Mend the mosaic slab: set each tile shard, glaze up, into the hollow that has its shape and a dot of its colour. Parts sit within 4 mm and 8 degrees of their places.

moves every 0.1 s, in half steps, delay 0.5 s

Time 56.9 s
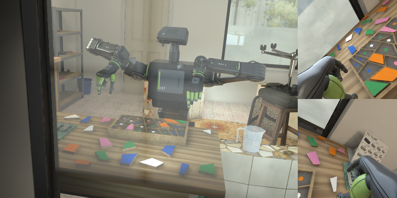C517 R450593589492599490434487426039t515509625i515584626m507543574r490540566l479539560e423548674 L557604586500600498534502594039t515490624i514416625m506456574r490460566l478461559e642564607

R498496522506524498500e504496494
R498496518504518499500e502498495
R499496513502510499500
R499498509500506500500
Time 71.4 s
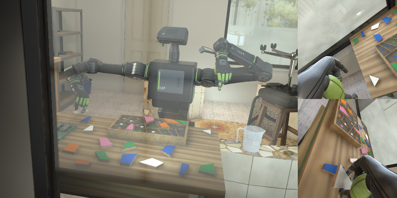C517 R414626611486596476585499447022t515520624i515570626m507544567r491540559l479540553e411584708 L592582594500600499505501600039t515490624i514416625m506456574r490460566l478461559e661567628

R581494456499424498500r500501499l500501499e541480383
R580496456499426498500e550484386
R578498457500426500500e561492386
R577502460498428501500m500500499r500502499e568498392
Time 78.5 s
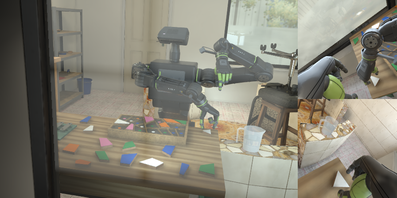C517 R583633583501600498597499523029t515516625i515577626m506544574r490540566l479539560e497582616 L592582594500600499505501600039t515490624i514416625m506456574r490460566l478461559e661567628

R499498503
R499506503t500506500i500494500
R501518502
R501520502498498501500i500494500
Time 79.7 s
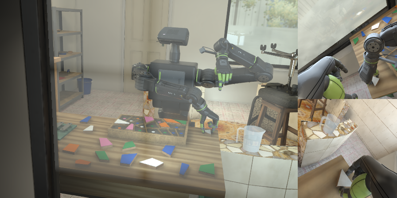C517 R583638584501600498597500523017t515524625i515569626m506544574r490540566l479539560e497586616 L592582594500600499505501600039t515490624i514416625m506456574r490460566l478461559e661567627

Rm500500497r500500497l501501497
R494488502m500500497
R490470502m500500497r500500497l500500498
R472450500500498500500i502489497m500500497r500500497l500500498
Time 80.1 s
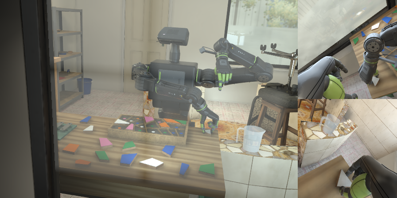C517 R583638584501600498597500523015t515525625i515567626m506544574r490540566l479539560e497586616 L592582594500600499505501600039t515490624i514416625m506456574r490460566l478461559e661567627

R444436498500494500500t501512497m500500497l500500498
R412432493500492500500i502488497m500500497r499501497l500501498
R389440491500492500500t501513497m500500497l500501498e419470506
R379452491500490500500t501514497i501487496m500500497l500501498e414474512
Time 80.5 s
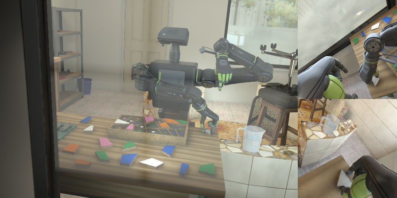C517 R583638584501600498597500523014t515526624i515566626m506544570r491540562l479540556e497585616 L592582594500600499505501600039t515490624i514416625m506456574r490460566l478461559e661567627

R375462493500488500500m500501498r500501499
R375472493503488501500r500501499l500501499
R374478491503490501500t501513497i502487497m500501499
R370486490501490502500e430498525
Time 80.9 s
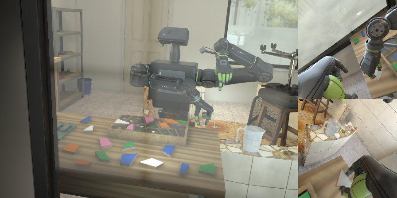C517 R572626583501600498596500527014t515526624i515566626m506544566r490540559l479540553e487580616 L593582594500600499505501600039t515490624i514416625m506456574r490460566l478461559e661567627

R369492493500488500500r500501499e437496525
R372500492500488500500
R374512491501490502500
R390522493501492502500
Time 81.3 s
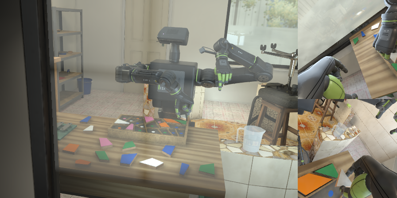C517 R545617580501600498594500534014t515526624i515566625m506545563r490542557l478541551e468577619 L592582594500600499505501600039t515490624i514416625m506456574r490460566l478461559e661567628

R412534495501492502500e473514515
R441538497
R472532500
R490522502500498500500
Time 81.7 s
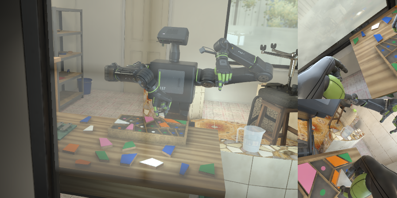C517 R518616577501600498591500541014t515526624i515566626m506545562r490542556l478542551e454578625 L592582594500600499505501600039t515490624i514416625m506456574r490460566l478461559e661567628

R497508503
hold
hold
hold
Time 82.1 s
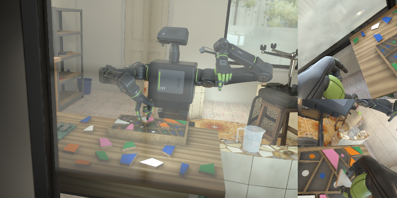C517 R499623576501600498589500546014t515526624i515566626m506545562r490543556l478542551e447581628 L592582594500600499505501600039t515490624i514416625m506456574r490460566l478461559e661567628

R501506502t501511498i502489497
R502514499500498500500t501510498i502490497
R502512499t501509499i502491498m500500501
R501506502t501508498i501492498r500500501
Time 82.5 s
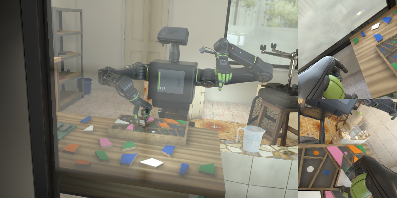C517 R497626576501600498588500547014t515526624i515566626m506545562r490543556l478542551e446583629 L592582594500600499505501600039t515490624i514416625m506456574r490460566l478461559e661567628

Rm500499502r500500502l501499501
Rt500507498i500493498m500499502l501499502
Rm500499503r500500502
hold
Rt501505499i501495499
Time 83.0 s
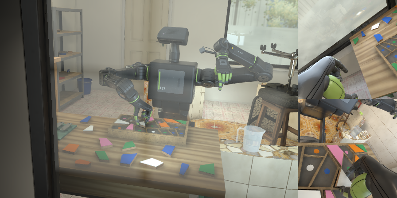C517 R498628575501600498588500548015t515525625i515566626m506545563r490543556l478542551e447584628 L592582594500600499505501600039t515490624i514416625m506456574r490460566l478461559e661567628

Rt500502500i500498500m500500499
R499494503t500499500i500501500r500500499
R498482501500502500500t500497500i500503500
R496468495500508500500t500495500i500505500
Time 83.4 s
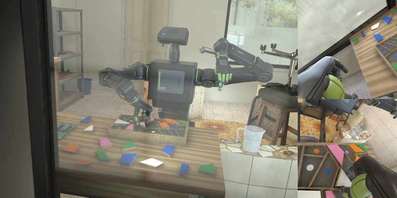C517 R498628575501600498588500548014t515525624i515566626m506544565r490542558l479541553e447585628 L592582594500600499505501600039t515490624i514416625m506456574r490460566l478461559e661567628

R487466471500536500500t500484500i500517500m500501503r500500502l500499502
R478470442500568500500t500484500i500518500m500500506l500498503e490480508
R468478422500592500500m500500506r500497504e484482513
R467488414500602500500m500500506r500498504l501498503e482486515
R467498416499600498500m500500504e485488512
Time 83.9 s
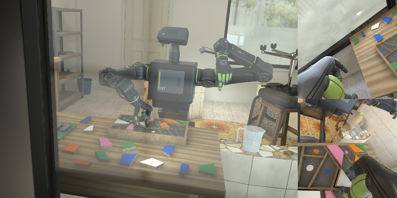C517 R498627575501600498588500547016t515524625i515568626m506544565r490542558l479541553e447584628 L592582594500600499505501600039t515490624i514416625m506456574r490460566l478461559e661567628

R469506420497594499500r500500502l500500502e492484507 L499498503
R471518425498590501500r500500502
R473528429498586501500r500500502
R477542440498574501500l500500501
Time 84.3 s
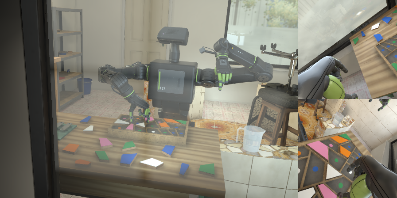C517 R495621566500600499599500515039t515510625i515584626m506544569r490542560l478539555e445580629 L592582594500600499505501600039t515490624i514416625m506456574r490460566l478461559e661567628

R482552453498558501500r500500501
R489548472498534501500l501500501
R496536491498514501500
R497518499
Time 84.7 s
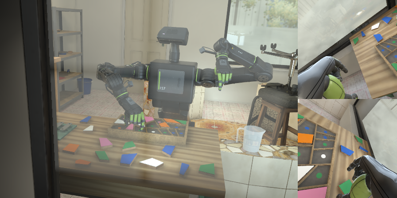C517 R487622547500600499579499439044t515507624i515587626m506544574r490540564l479538558e444577631 L592582594500600499505501600039t515490624i514416625m506456574r490460566l478461559e661567628

hold
R499498503498500501500
hold
hold
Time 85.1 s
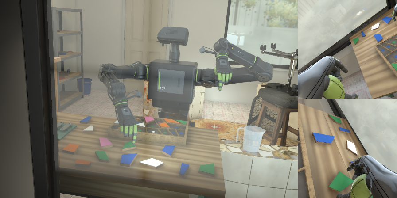C517 R484632536500600499547499412044t515507624i515587626m506544574r490540565l478538559e447579628 L592582594500600499505501600039t515490624i514416625m506456574r490460566l478461559e661567628

R500512504t500504500i500497500
R501522504e503506497
R499518503t500504500
Rt500504500i500497500
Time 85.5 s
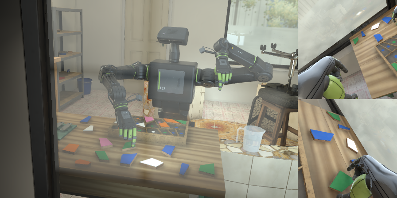C517 R484634535500600498546498411044t515507624i515587626m506544574r490540566l479539559e447580628 L592582594500600499505501600039t515490624i514416625m506456574r490460566l478461559e661567628

Ri500496500
Rt500503500
Rt500503500i500496500
Rt500503500i500495500
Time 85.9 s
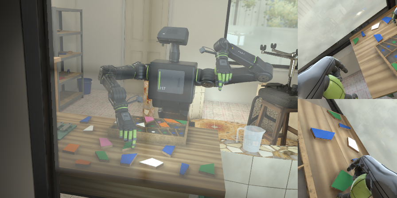C517 R484637536500600498546499411040t515509624i515585626m506544574r490540566l479539559e447580628 L592582594500600499505501600039t515490624i514416625m506456574r490460566l478461559e661567628

Rt500503500i500495500
Rt500499500i500499500
Rt500504499i500496499
Rt500509499i501492499m500500498r500501498l500501498
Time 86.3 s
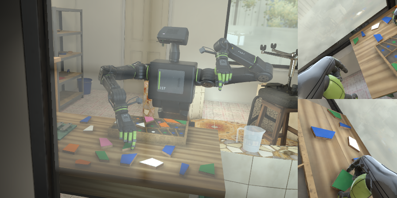C517 R484638536500600498546498411035t515512624i515582626m506544574r490540566l479539559e447581628 L592582594500600499505501600039t515490624i514416625m506456574r490460566l478461559e661567628

Rt501512498i502489498m500500497r500500497
R500494504500502500500m500500497l501500497
R502480506500506500500t501512498i501488498m500500497r500500497l501500497
R501464508500512500500m500500497r500500497
R504452516500532500500m500500497l500500498
R508446527500554500500t501512499m500500497r500500497l500500498
R512450532500566500500e515410516
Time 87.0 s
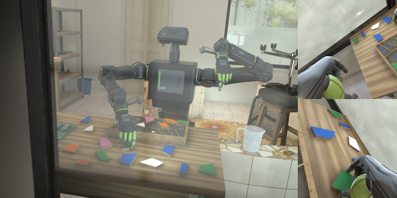C517 R484638536500600498546498411030t515515624i515577625m506544572r490540564l479539557e447581628 L592582594500600499505501600039t515490624i514416625m506456574r490460566l478461559e661567628

R513462534500570500500m500500497r499501497l500501498e524428508
R514472535499574498500e528452500
R514478537499580498500m500500497
R515480539501584497500m500501498r500501499l500501499
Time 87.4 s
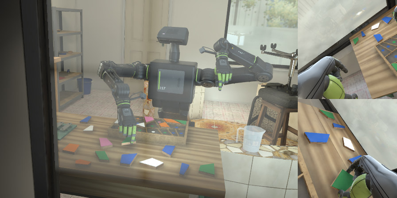C517 R485631538500600499530499405029t515516624i515577625m506544568r491540561l479539555e446574630 L592582594500600499505501600039t515490624i514416625m506456574r490460566l478461559e661567628

R518484540502586499500e552484480
R518488542502586499500e556498474
R518494542500584500500m500501499r500501499l500501499e561500474
R516498541502584499500e563502475
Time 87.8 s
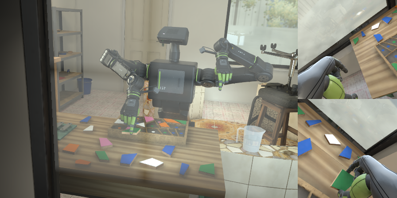C517 R488623545500600498478498402030t515516624i515577625m507544565r490541558l479540552e450559632 L592582594500600499505501600039t515490624i514416625m506456574r490460566l478461559e661567628

R516502541502582499500
R516508537502574499500
R514514531502562499500
R509516524502546499500
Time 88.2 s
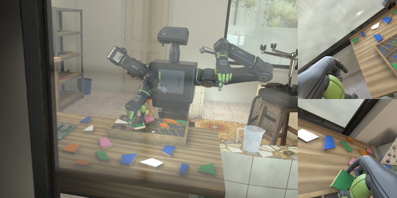C517 R491621552500600499430499428030t515516624i515577625m506545563r490541557l478541552e460554629 L592582594500600499505501600039t515490624i514416625m506456574r490460566l478461559e661567628

R507518517502528499500
R502514510502514499500
R500506506499506498500
hold
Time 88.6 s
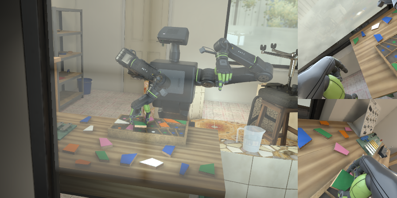C517 R495622561500600499401500485030t515516624i515577625m506545562r490542556l478542551e472556624 L592582594500600499505501600039t515490624i514416625m506456574r490460566l478461559e661567628

R499496503500500500500
hold
hold
R498504501500498500500t500509499i501491499r500501499
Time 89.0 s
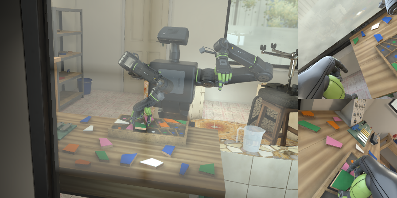C517 R496626564500600500400500504030t515516624i515577625m506545562r490542556l478542551e476560622 L592582594500600499505501600039t515490624i514416625m506456574r490460566l478461559e661567628

R496508501500496500500t500507499i501493499m500499501r500501500
R497506503t499505500i500495500m500499502r500500501l501499501
R497502503t499504500i500496500m500499503r500499502l501499502
Rm500499504r500499503l501499503
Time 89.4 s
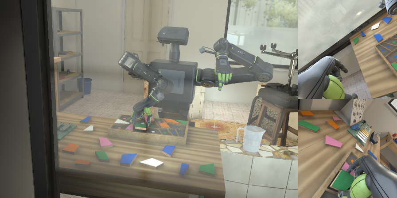C517 R496626564500600500400500504030t515516624i515577625m506545562r490542556l478542551e476560622 L592582594500600499505501600039t515490624i514416625m506456574r490460566l478461559e661567628

Rt500503500i501497500m500499504r500499503l500499503
Rm500500504r500499503l500499503
Rm500500503r500499503
Rl501500502
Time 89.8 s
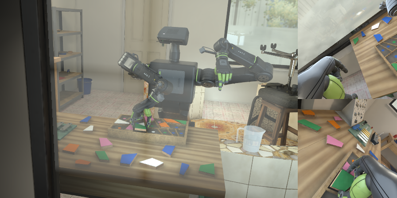C517 R496627564500600500400500502031t515515624i515578625m506545564r490543557l478541551e475561621 L592582594500600499505501600039t515490624i514416625m506456574r490460566l478461559e661567628

R499498503t500501500i500499500r500500501l500500501
R499498503499500498500t500499500i499500500m500500499r500501498l500500499
Rt500498500i500502500r500500498
Rt500496500i500504500
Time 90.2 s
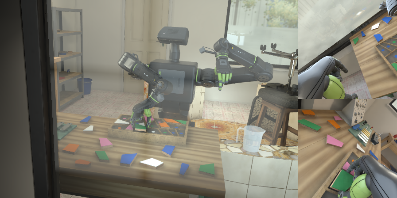C517 R496627564500600500400500502031t514514625i515578626m506544569r490541560l478540555e475561621 L592582594500600499505501600039t515490624i514416625m506456574r490460566l478461559e661567628

R497490503m500500499
R494476502t500498500i500504500e504484505
R469468508i500503500m500500501r500500501e482474514
R426468520500502500500m500500503r500500502l500500502e444472526
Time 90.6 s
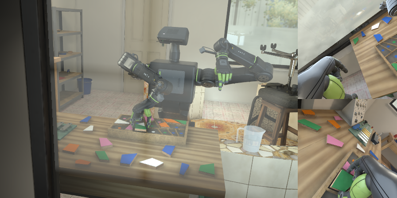C517 R496627564501600500400501502032t514513625i515578626m506544569r490541561l478540555e475561621 L592582594500600499505501600039t515490624i514416625m506456574r490460566l478461559e661567628

R383474530m500500504r500499503e410474539
R357484536500504500500m500500504r500499503e397480551
R355494537500504500500m500500503r500499503l500500502e401488555
R364506538500504500500e414498555
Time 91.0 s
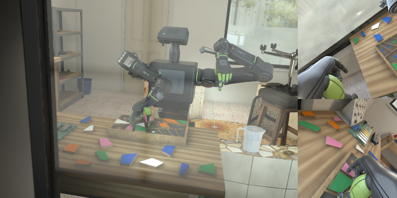C517 R495624564501600499400501502037t514510625i515582626m506544568r491541560l478540555e475559622 L592582594500600499505501600039t515490624i514416625m506456574r490460566l478461559e661567628

R374516534e423508551
R377526532500504500500r499501502l501499502e431516548
R393536529e438530539
R417548524e447544529
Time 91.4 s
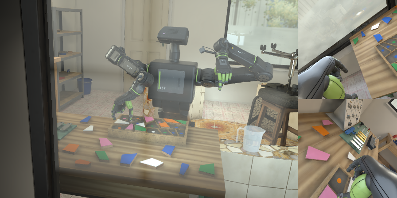C517 R469620570501600499400501505038t514510625i515583626m506544573r491540563l478540557e458554630 L592582594500600499505501600039t515490624i514416625m506456574r490460566l478461559e661567628

R446548515501502502500
R473538508
R491522504
R499508503
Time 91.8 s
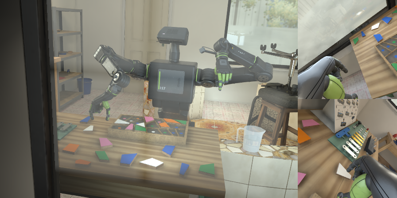C517 R442625576501600499400501507038t514510625i515583626m506544574r490540565l479539559e440555641 L592582594500600499505501600039t515490624i514416625m506456574r490460566l478461559e661567628

R501500502
hold
hold
R501512502t501504500i500496500e494516500
